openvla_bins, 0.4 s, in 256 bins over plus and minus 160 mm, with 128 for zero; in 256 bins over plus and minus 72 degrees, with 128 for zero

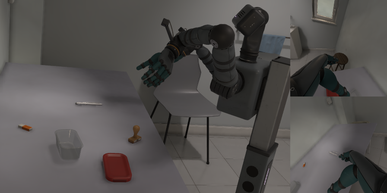R 59 -156 1930, -65 65 -39, -58 -11 80, 96, tips 15 -12 123, 21 106 124, 4 106 125, -13 107 122, -28 104 102. L -10 -85 1401, -85 53 5, -19 -40 90, 96, tips 15 12 123, 21 -106 124, 4 -106 125, -13 -107 122, -28 -104 102. Camera 1535, 15 -93 -34

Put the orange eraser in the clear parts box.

128 128 128 128 128 128 255 128 128 128 128 128 128 128 128 128 128 128 128 128 128 128 117 149 148 165 129 121 255 128 128 128 128 128 128 128 128 128 128 128 128 128 128 128
